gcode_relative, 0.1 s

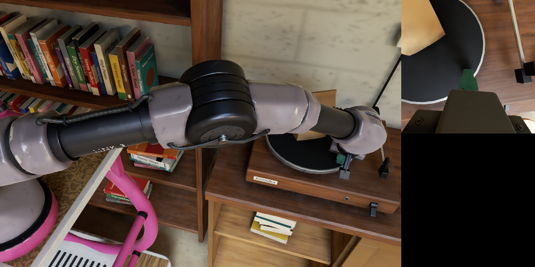R 917 376 15, 10 45 -89, 98 -21 0, 0. Camera 706 -306 708, -21 68 -70, 96 29 -1

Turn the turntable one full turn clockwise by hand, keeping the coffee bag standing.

G91 G1 X-9.5 Y-6.5 Z-0.1 A-0.3 B0.1 C-2.0 S0.3
